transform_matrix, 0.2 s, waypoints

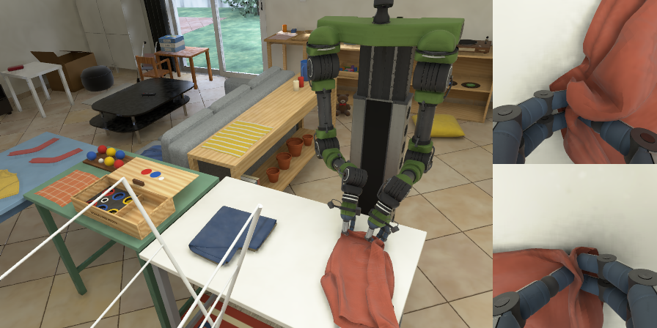R 475 57 800, 0 1 -100, -100 -7 0, 1, tips 0 -8 142, 12 10 144, -12 10 144. L 479 173 802, 0 -1 -100, 85 -53 0, 0, tips 0 9 142, 12 -9 143, -12 -8 143. Base. Camera 1602 405 1852, -69 -50 -52, -54 84 -9
right matrix: 0.068 -0.998 -0.002 0.475 -0.998 -0.068 0.012 0.057 -0.013 0.001 -1.000 0.800; gripper: 0.001; thumb: 0.000 -0.008 0.142; index: 0.012 0.010 0.144; middle: -0.012 0.010 0.144
left matrix: 0.527 0.850 -0.001 0.479 0.850 -0.527 -0.006 0.173 -0.006 0.003 -1.000 0.802; gripper: 0.000; thumb: 0.000 0.009 0.142; index: 0.012 -0.009 0.143; middle: -0.012 -0.008 0.143
base: 0.000 0.000 0.000

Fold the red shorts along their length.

right matrix: 0.059 -0.998 -0.005 0.472 -0.998 -0.059 0.029 0.053 -0.029 0.003 -1.000 0.817; gripper: 0.000; thumb: 0.000 0.012 0.130; index: 0.012 -0.007 0.136; middle: -0.012 -0.006 0.137
left matrix: 0.527 0.850 0.000 0.478 0.849 -0.527 -0.024 0.173 -0.020 0.013 -1.000 0.822; thumb: 0.000 -0.012 0.130; index: 0.012 0.007 0.136; middle: -0.012 0.006 0.137
